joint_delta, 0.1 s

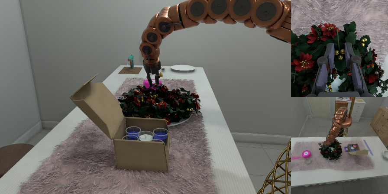R joints 3 23 9 9 145 -23 57, 692 -330 121, -4 -46 -89, -91 -35 22, 21. Torso joints 585. Camera 588 756 451, 12 -93 -35, -99 -13 0

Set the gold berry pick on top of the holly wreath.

R500500500500500500500540
